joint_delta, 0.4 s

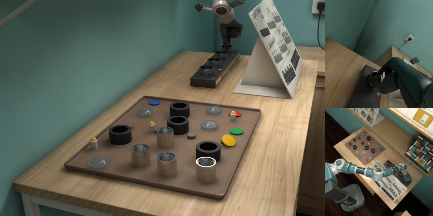R joints 89 134 -123 52 67 -66 105, -283 -759 71, -8 -3 -100, -98 -16 9, 2, tips 15 35 123, 16 58 126, 6 45 62, -10 43 56, -22 41 51. Torso joints 776. Base. Camera 1167 63 494, -71 -58 -39, -62 78 -3

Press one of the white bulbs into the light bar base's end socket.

R512495490488498504498498t504530486i507466482m500500500r500500500l500500500 B500500500
